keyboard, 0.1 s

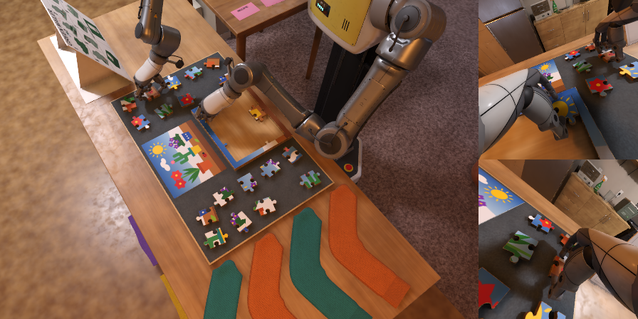R -322 1036 861, 0 100 0, -83 0 -55, 30, tips 14 19 122, 16 83 124, 7 47 80, -11 44 71. L -108 1019 766, -17 96 23, 80 0 60, 27, tips 15 -20 122, 17 -77 124, 7 -49 68, -11 -47 61. Base. Camera 1896, 0 87 49, 100 0 0

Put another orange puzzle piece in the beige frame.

R> x4 thumb 1 2 1 index 1 -2 0 L> x15 thumb -1 5 1 index -1 -4 2
